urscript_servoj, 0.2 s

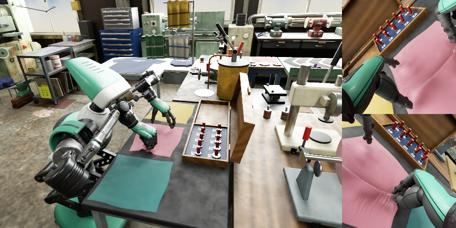R joints 140 60 -79 141 85 -91 76, 447 -118 16, 1 0 -100, 100 9 1, 0, tips 17 37 124, 25 48 125, 6 47 125, -10 43 56, -22 42 51. L joints 138 50 -79 132 84 -87 70, 470 63 28, 0 -1 -100, -97 26 -1, 96, tips 15 12 123, 24 -105 125, 6 -105 126, -10 -40 66, -21 -39 60. Torso joints 40. Base. Camera 691 -884 606, -16 87 -47, 99 16 -3
servoj([2.4383, 1.0513, -1.3810, 2.4623, 1.4871, -1.5950, 1.3306]) # right
rq_move(255) # right
set_thumb([0.017, 0.037, 0.124]) # right
set_index([0.025, 0.048, 0.125]) # right
set_middle([0.006, 0.047, 0.125]) # right
set_ring([-0.010, 0.043, 0.056]) # right
set_little([-0.022, 0.042, 0.051]) # right
servoj([2.4082, 0.8682, -1.3760, 2.3125, 1.4713, -1.5180, 1.2198]) # left
rq_move(0) # left
set_thumb([0.015, 0.012, 0.123]) # left
set_index([0.024, -0.105, 0.125]) # left
set_middle([0.006, -0.105, 0.126]) # left
set_ring([-0.010, -0.040, 0.066]) # left
set_little([-0.021, -0.039, 0.060]) # left
set_torso([0.040])
set_base([0.000, 0.000, 0.0000])

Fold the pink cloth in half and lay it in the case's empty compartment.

servoj([2.4376, 1.0513, -1.3822, 2.4629, 1.4850, -1.5944, 1.3311]) # right
rq_move(252) # right
set_thumb([0.015, 0.031, 0.123]) # right
set_index([0.024, 0.064, 0.126]) # right
set_middle([0.006, 0.066, 0.125]) # right
set_ring([-0.010, 0.041, 0.061]) # right
set_little([-0.021, 0.039, 0.055]) # right
set_thumb([0.015, 0.012, 0.124]) # left
set_base([0.000, 0.000, -0.0003])
